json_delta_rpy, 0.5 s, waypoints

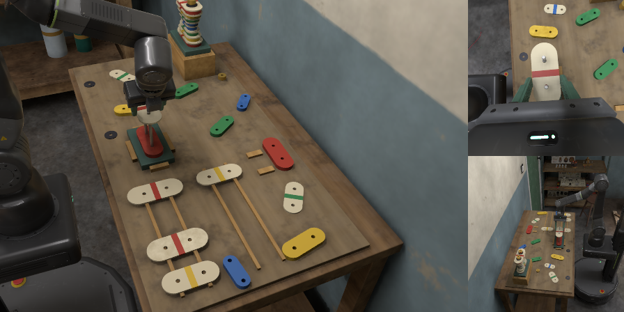R 400 72 162, -2 51 -86, 100 4 0, 56. Camera 250 -843 823, 29 69 -67, 93 -36 4

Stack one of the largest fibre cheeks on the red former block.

{"arm": {"position": {"x": 0.4, "y": -1.0, "z": -85.2}, "rotation": {"roll": -0.1, "pitch": 0.0, "yaw": -0.1}, "grip": 0.40}}
